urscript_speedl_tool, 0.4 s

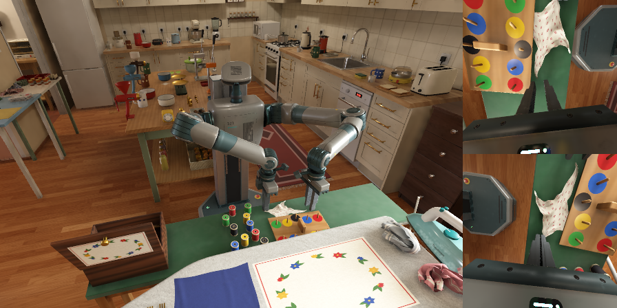R 130 813 825, 0 100 0, 25 0 -97, 2. L 330 812 829, 1 100 1, -39 -1 92, 22. Base. Camera 1633, -2 54 84, 100 3 0

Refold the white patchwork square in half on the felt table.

speedl(in_tool([0.000, 0.000, 0.000, 0.00, 0.00, 0.00]), a=5) # right
rq_move(255) # right
speedl(in_tool([-0.003, -0.009, -0.063, 0.00, 0.00, -0.15]), a=5) # left
rq_move(201) # left
set_base([0.000, 0.000, 0.000])
